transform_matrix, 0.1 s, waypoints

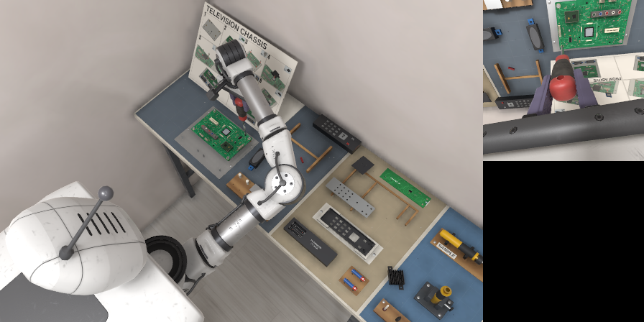R 729 237 223, 4 2 -100, -13 99 1, 31. Base. Camera 245 -395 1282, 28 41 -87, 70 -71 -10
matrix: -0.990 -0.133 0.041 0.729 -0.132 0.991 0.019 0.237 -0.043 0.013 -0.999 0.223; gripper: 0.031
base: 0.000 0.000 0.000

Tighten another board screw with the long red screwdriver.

matrix: -0.935 -0.352 0.047 0.739 -0.351 0.936 0.021 0.235 -0.051 0.004 -0.999 0.209; gripper: 0.021
base: 0.000 0.001 -0.001
